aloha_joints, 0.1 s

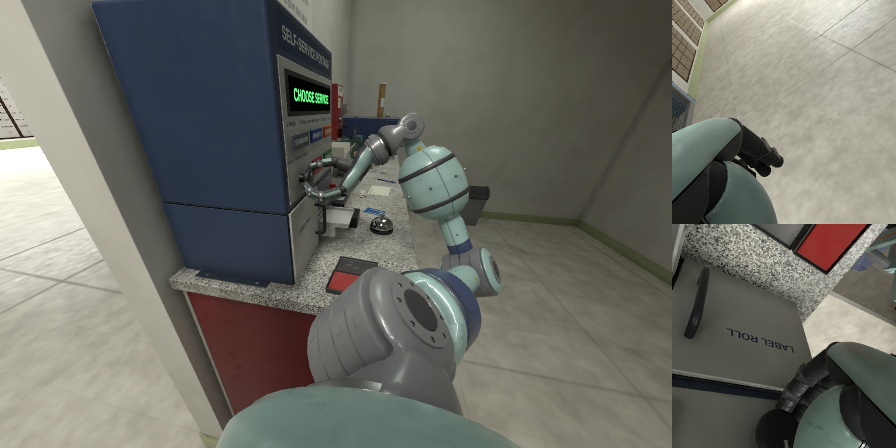R joints 125 133 -65 116 -57 94 10, 220 -568 1172, 100 0 1, 1 48 -88, 35, tips 15 27 124, 21 77 125, 4 76 125, -12 71 122. L joints 146 11 -85 91 108 -97 82, 379 -57 1294, 0 0 -100, -100 0 0, 96, tips 15 12 123, 21 -106 124, 4 -106 125, -13 -107 122. Torso joints 335. Camera 66 -90 1309, 18 -87 -46, -98 -21 1
[2.547, 0.186, -1.492, 1.592, 1.888, -1.700, 1.438, 1.00, 0.015, 0.012, 0.123, 0.021, -0.106, 0.124, 0.004, -0.106, 0.125, -0.013, -0.107, 0.122, 2.181, 2.319, -1.137, 2.017, -0.991, 1.645, 0.178, 0.36, 0.015, 0.027, 0.124, 0.021, 0.077, 0.125, 0.004, 0.076, 0.125, -0.012, 0.071, 0.122, 0.335]

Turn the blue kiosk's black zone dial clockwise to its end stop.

[2.548, 0.186, -1.491, 1.590, 1.889, -1.701, 1.436, 1.00, 0.015, 0.012, 0.123, 0.021, -0.106, 0.124, 0.004, -0.106, 0.125, -0.013, -0.107, 0.122, 2.178, 2.335, -1.222, 1.902, -0.769, 1.584, 0.394, 0.21, 0.017, 0.051, 0.116, 0.020, 0.059, 0.121, 0.005, 0.067, 0.123, -0.012, 0.072, 0.122, 0.335]
